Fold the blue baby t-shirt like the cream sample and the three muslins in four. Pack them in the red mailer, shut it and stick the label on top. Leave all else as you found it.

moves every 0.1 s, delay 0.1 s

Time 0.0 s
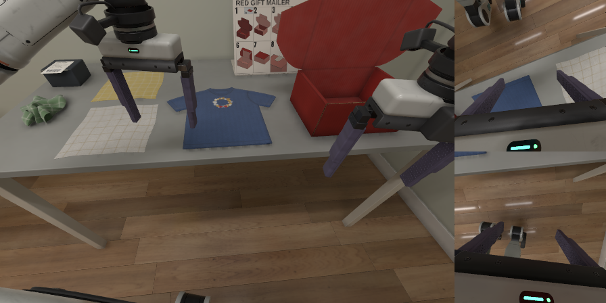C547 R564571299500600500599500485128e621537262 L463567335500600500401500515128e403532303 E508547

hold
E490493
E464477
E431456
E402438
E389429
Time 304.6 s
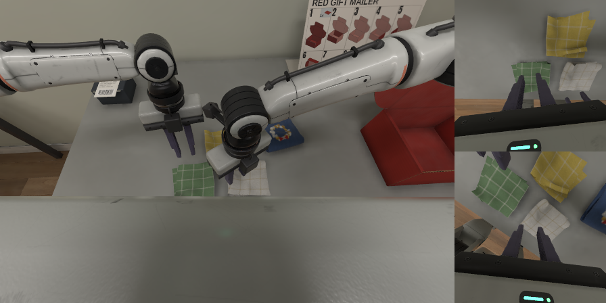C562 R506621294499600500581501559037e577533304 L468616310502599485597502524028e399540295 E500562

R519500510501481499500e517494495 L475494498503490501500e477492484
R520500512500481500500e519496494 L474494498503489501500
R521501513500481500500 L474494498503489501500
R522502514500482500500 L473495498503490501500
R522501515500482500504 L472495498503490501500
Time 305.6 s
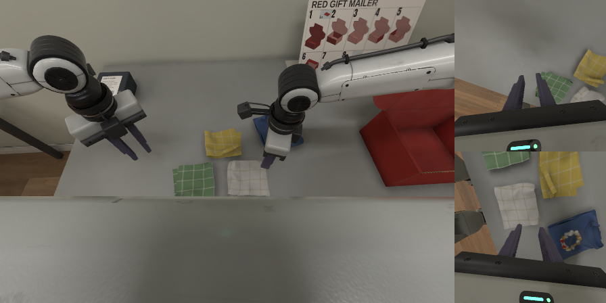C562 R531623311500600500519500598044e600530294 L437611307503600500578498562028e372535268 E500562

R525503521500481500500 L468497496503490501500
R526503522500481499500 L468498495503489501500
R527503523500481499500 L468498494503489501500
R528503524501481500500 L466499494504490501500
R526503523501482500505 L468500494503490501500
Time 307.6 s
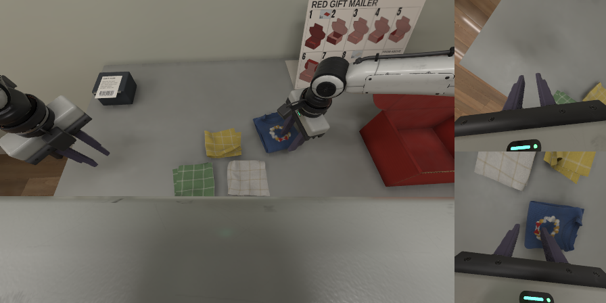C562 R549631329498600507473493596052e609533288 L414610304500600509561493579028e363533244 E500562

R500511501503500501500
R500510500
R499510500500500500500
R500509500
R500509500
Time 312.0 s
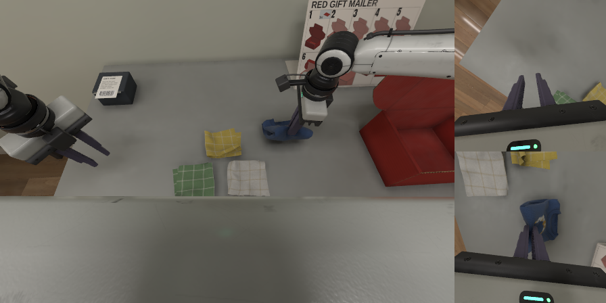C562 R550620332501600505514495599008e609530288 L414610304500600509561493579028e362533244 E500562

R507475497499516500500
R507475498499516500500
R508475497498516500500
R508475497498516500500
R509476497498515499500 L500500500
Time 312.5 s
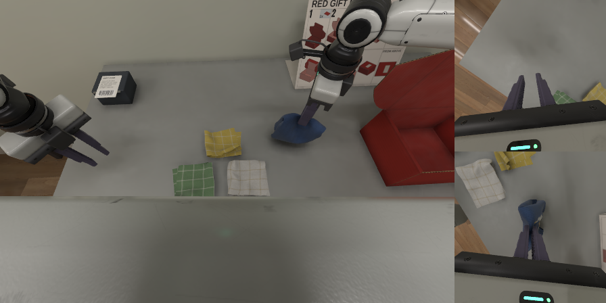C562 R554605331502600503543497590007e612523285 L414609304500600509561493579028e363533244 E500562

R509477496499515499500
R509478496499516499500
R511479496500517499500e506489492
R513479496501518499500e507488490
R515480495501518499500
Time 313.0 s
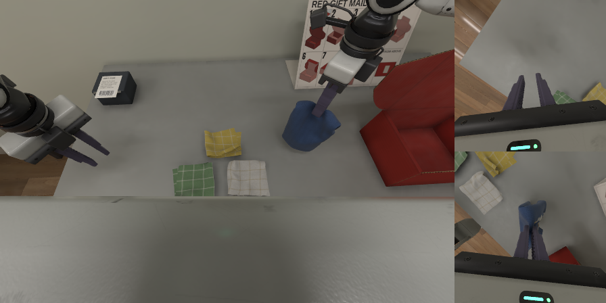C562 R560594329504600501568496573007e615519281 L414610304500600509561493579028e363533244 E500562

R516481494501518499500
R518481494501519498500
R520482493501519498500
R521482492501518499500
R523482492501518499500
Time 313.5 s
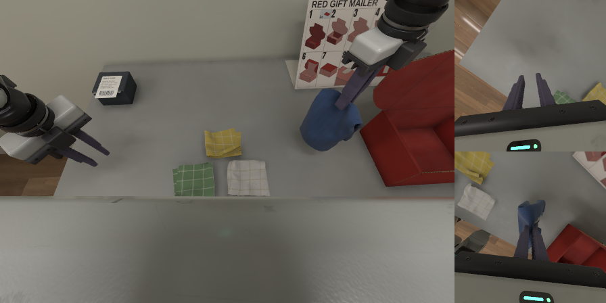C562 R570583325507600502589493545007e620515274 L414610304500600509561493579028e363533244 E500562

R525482492500518498500
R525482492500518498500
R526483492501518498500
R525485491501517499500e509497482
R516491494501511499500
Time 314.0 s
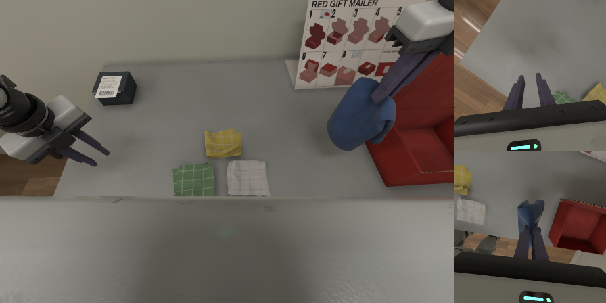C562 R583573321510600501599490512007e626515265 L414610304500600509561493579028e363533244 E500562

hold
hold
R500500501
hold
hold
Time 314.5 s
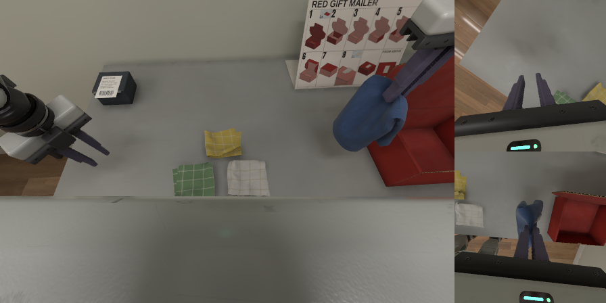C562 R586572320510599501599490506007e627514262 L414610304500600509561493579028e363533244 E500562

hold
hold
hold
E496499
E478493
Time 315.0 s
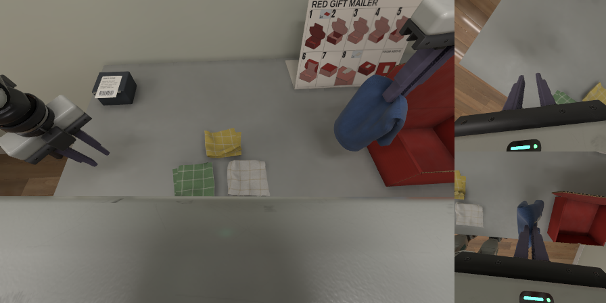C562 R586572320510599501599490506007e627514262 L414610303500600509560493579028e362533244 E500562

E448483
E416472
E395465
E392464
E408469
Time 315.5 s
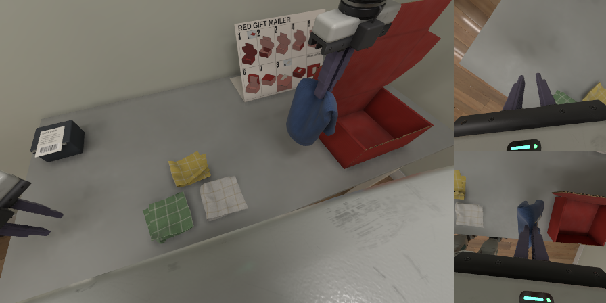C555 R550574343509599505591490541007e609516303 L395612267496600508529493596028e368535193 E479555

E440480
hold
hold
hold
hold
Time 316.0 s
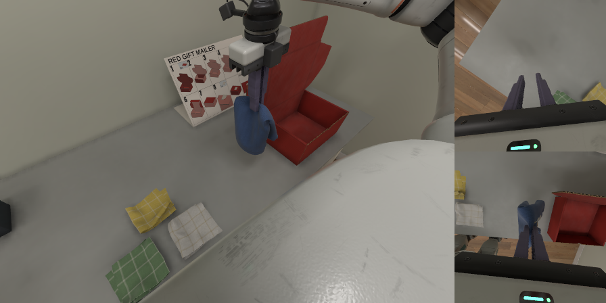C550 R519576351508599507577490563007e586517328 L389614237494600507502493600028e382537159 E464550

hold
hold
hold
R515498510
R529496520501500499500
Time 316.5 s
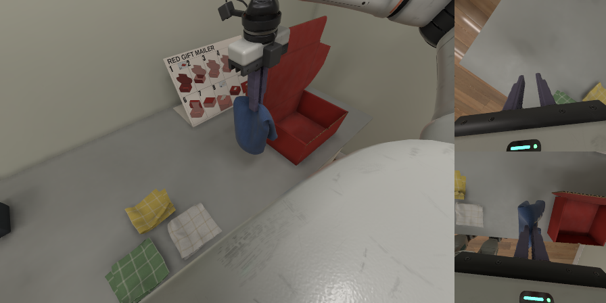C550 R519576352508599507577489564007e586517329 L389614237494600507502493600028e383537158 E464550

R535496524501500498500
R534497523501500498500
R533498523502500498500
R532498523
R531498523502501498500
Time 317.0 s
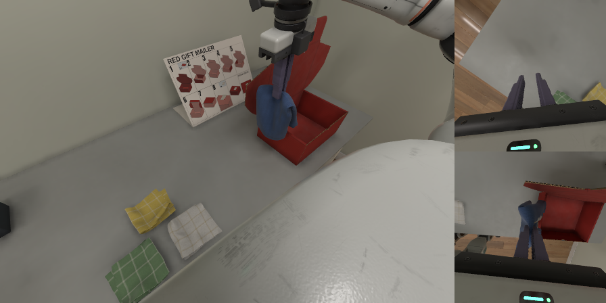C550 R537574364510599509576487563007e595522324 L389614237494600507502493600028e383537158 E464550

R530499522
R529499522502500498500
R529499522502500498500e506499495
R528499521501500498500e505499496
R527499521502500498500
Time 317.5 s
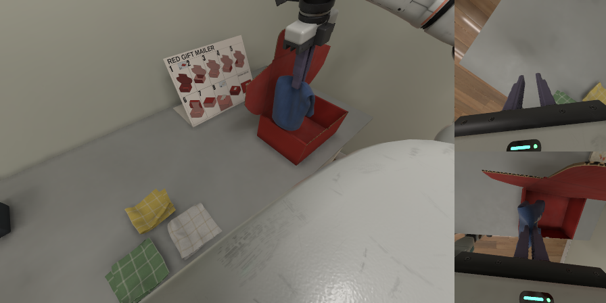C550 R554573377513599511576483562007e600525321 L389614237494600507502493600028e383537158 E464550

R526501521502500498500
R526501522502500498500
R527501523
R527502524501500498500
R527502524502500498500
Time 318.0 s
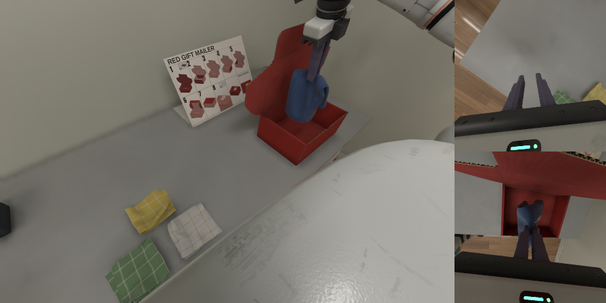C550 R568574388515598513576480562007e601526320 L389614237494600507502493600028e383537158 E464550

R526503523502500498500
R525503521
R523504520502500498500
R521505518
R518506516502500498500
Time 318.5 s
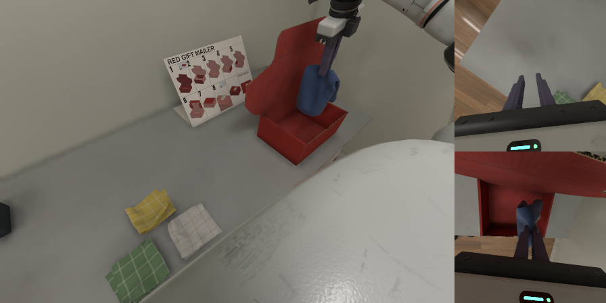C550 R583577401518597515575477562007e598526323 L389614237494600507502493600028e383537158 E464550

R514506513e496496502
R511506510502500499500
R508509507502500499500
R506515505
R505521504501501499500
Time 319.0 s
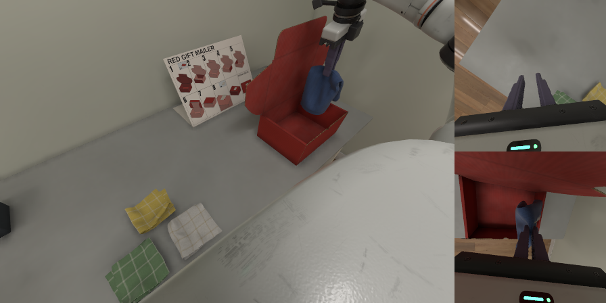C550 R588580406520597517574474562007e597525323 L389614237494600507502493600028e383537158 E464550

R504525503
R503527503501500499500
R503527503
R503525503
R504523503501500500500
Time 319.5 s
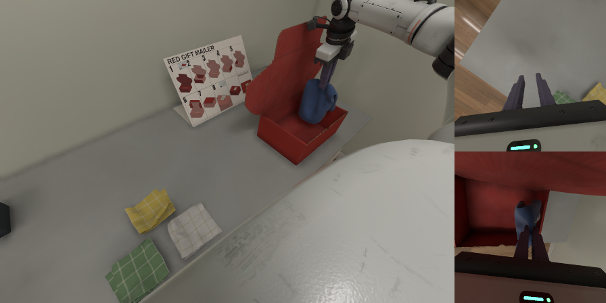C550 R590594408521596517574473561007e597529324 L389614237494600507502493600028e383537158 E464550

R505522504501500499500
R505521504
R505521505
R505520504501500500500
R503512502
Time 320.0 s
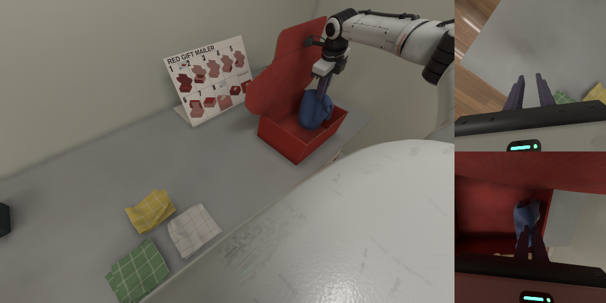C550 R593606410522596518574472561007e596532325 L389614237494600507502493600028e383537158 E464550

hold
hold
hold
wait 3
R494500496501500498500
R489501491502500497500
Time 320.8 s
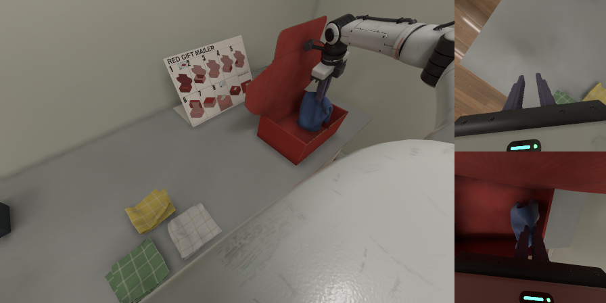C550 R593608410522596519574471560007e596532325 L389614237494600507502493600028e383537158 E464550

R486501488503500497500
R486500488502500497500
R486500489502500497500
R485501489502500497500
R486504488502500498500e503497496
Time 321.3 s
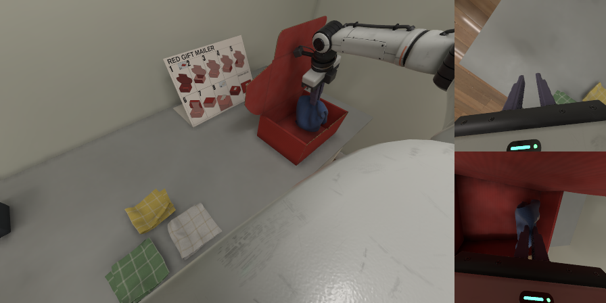C550 R586609404528593523572463559007e600533322 L389614237494600507502493600028e383537158 E464550

R486506487502500498500
R485508487502500498500
R484512487501500498500
R485513488501500498500
R486513489501500498500
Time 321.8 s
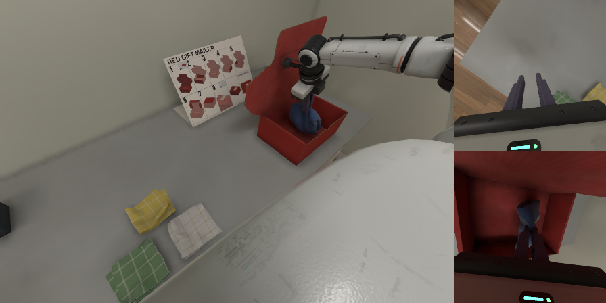C550 R577614397532591527570458557007e600533321 L389614237494600507502493600028e383537158 E464550

R488514489
R489514491
R489515491499500501500
R489515492499500502500
R491516493499500502500
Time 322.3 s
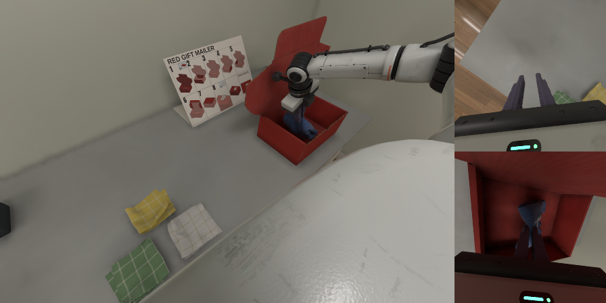C550 R570622391532591527570458558007e598534323 L389614237494600507502493600028e383537158 E464550

R493515494499500502500
R494515494498500502500
R494515495497500503500
R495514496498500503500
R495514497498500503500
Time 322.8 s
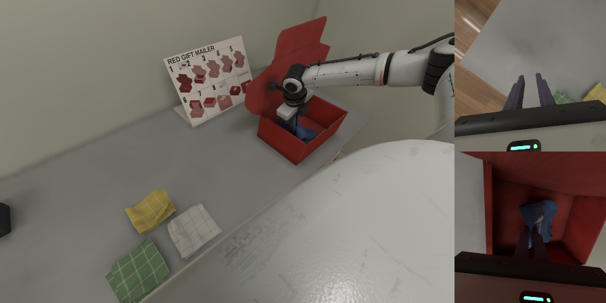C550 R567630389529593524572463559007e597535324 L389614237494600507502493600028e383537158 E464550

R496514497497500503500
R496514497497500503500
R498514498498500503500
R498512499498500503500
R499507499499500502500
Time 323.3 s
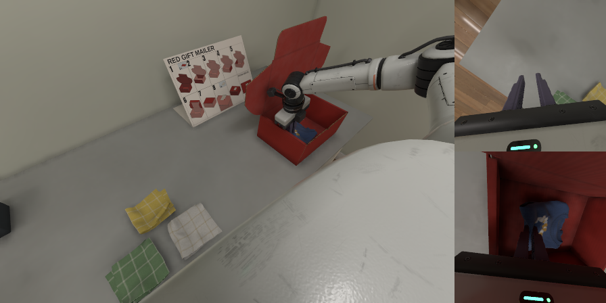C550 R566637387524595519574470560007e595537326 L389614237494600507502493600028e383537158 E464550

hold
hold
hold
R500500500499500501504
R499501500498500502515
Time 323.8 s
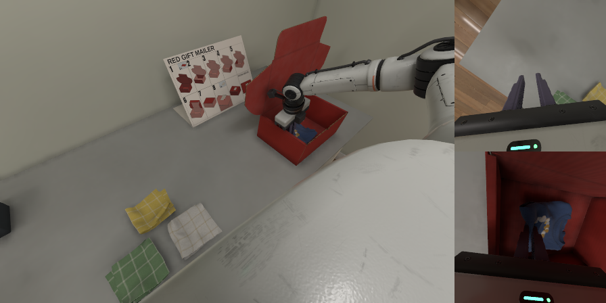C550 R565638387522596519574471561007e595537326 L389614237494600507502493600028e383537158 E464550

R499501499498500503500
R499500499498500503512
R500499499497500503500
R499500499496500504505
R498500499496500505500
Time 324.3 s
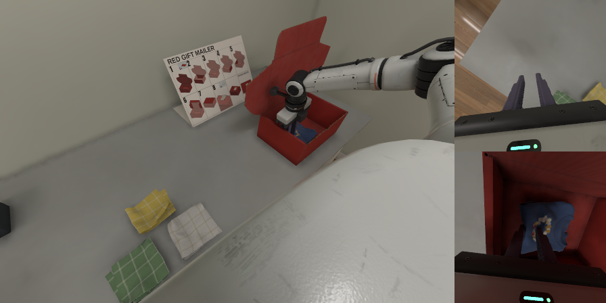C550 R565638387517598514576478562032e595538325 L389614237494600507502493600028e383537158 E464550

R498499499497500505497
R497499497496500504500
R496499496496500504500
R495499496496500505500
R495499496496500505500
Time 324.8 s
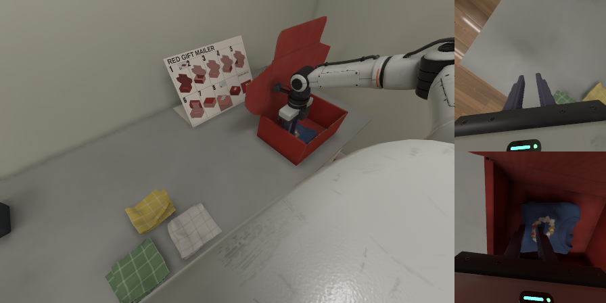C550 R563638385508599507577489563029e596538325 L389614237494600507502493600028e383537158 E464550

R496498497496500505500e499496502
R497497498497500504500e498497502
R499492499498500503500
R501487499
R501478501
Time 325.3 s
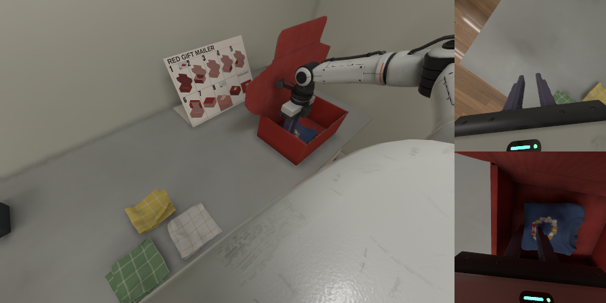C550 R562635384501600501577499563029e596537325 L389614237494600507502493600028e383537158 E464550

R501471502
R502466501
R502465501
R501467501
R500471501
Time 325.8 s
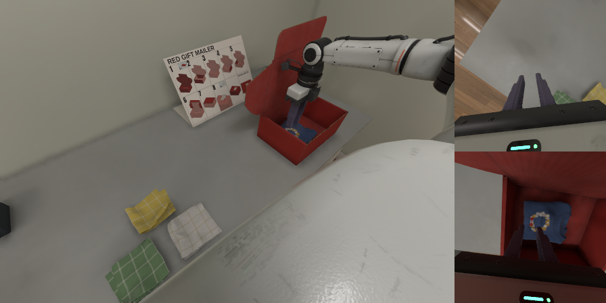C550 R562618385501600502577499563029e600534322 L389614237494600507502493600028e383537158 E464550

R499476498500500499500
R497480496
R494483493500500499500
R493486492500500499500
R495492494
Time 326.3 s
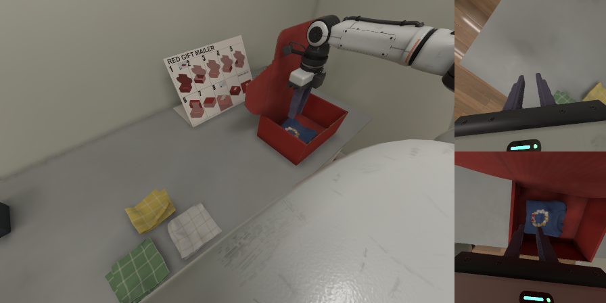C550 R561606383502600502577497563029e602533320 L389614237494600507502493600028e383537158 E464550

R498497498
R500500500500500500500
hold
R498500498
R489498490
R479496481500500500505
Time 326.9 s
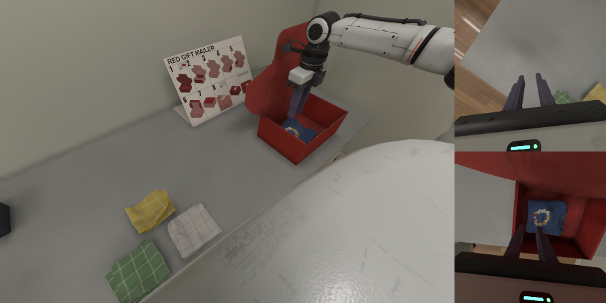C550 R559605381502600502577497563029e603533319 L389614237494600507502493600028e383537158 E464550

R473495476
R472496475
R472497475499500500497e495495503
R472498475e495494504
R472498474
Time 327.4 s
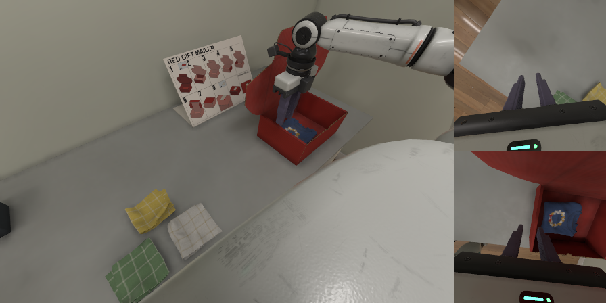C550 R546603369503600502577496563034e602532320 L389614237494600507502493600028e383537158 E464550

R472500473
R471500473500500500500
R470501473
R468503471
R467505470
